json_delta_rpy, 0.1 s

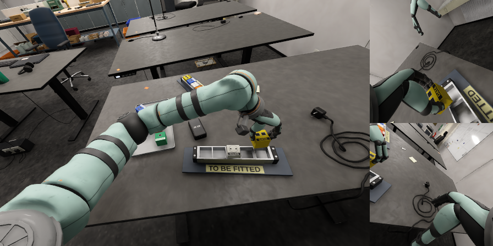R 516 -258 179, 0 0 -100, 100 0 0, 81, tips 13 -10 103, 18 89 104, 3 90 105. L 557 -12 113, 0 1 -100, -46 89 1, 36, tips 13 -15 104, 18 -63 105, 3 -63 105. Base. Camera 231 38 501, 57 37 -73, 42 -90 -13

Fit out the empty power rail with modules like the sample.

{"right": {"position": {"x": 0.0, "y": -0.5, "z": -0.2}}, "left": {"position": {"x": -1.4, "y": -4.8, "z": -5.1}, "rotation": {"roll": -0.1, "pitch": 0.0, "yaw": -2.1}, "grip": 0.26}}
